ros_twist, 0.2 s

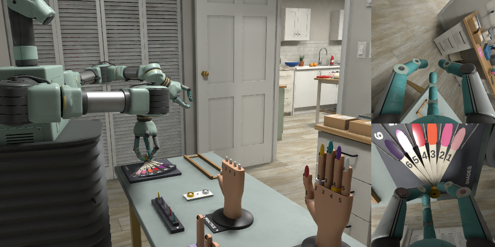R 381 179 805, 0 0 -100, -88 48 0, 17, tips 0 -14 145, 17 8 147, -12 -11 138. L 611 447 972, 71 28 -64, 66 6 75, 26, tips 0 21 146, 18 -11 147, -18 -11 147. Base. Camera 295 -1040 1201, 20 96 -21, 98 -21 -3

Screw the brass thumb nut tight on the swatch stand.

right_twist: {linear: {x: 0.000, y: 0.000, z: 0.000}, angular: {x: 0.00, y: 0.00, z: 0.00}}
right_gripper: {position: 0.019}
right_thumb: {thumb_x: 0.000, thumb_y: -0.019, thumb_z: -0.002}
right_index: {index_x: 0.013, index_y: 0.009, index_z: -0.002}
right_middle: {middle_x: -0.016, middle_y: 0.008, middle_z: 0.001}
left_twist: {linear: {x: -0.001, y: 0.002, z: -0.001}, angular: {x: 0.00, y: 0.00, z: 0.00}}
left_gripper: {position: 0.026}
left_thumb: {thumb_x: 0.000, thumb_y: 0.000, thumb_z: 0.000}
left_index: {index_x: 0.000, index_y: 0.000, index_z: 0.000}
left_middle: {middle_x: 0.000, middle_y: 0.000, middle_z: 0.000}
cmd_vel: {linear: {x: 0.000, y: 0.000}, angular: {z: 0.00}}
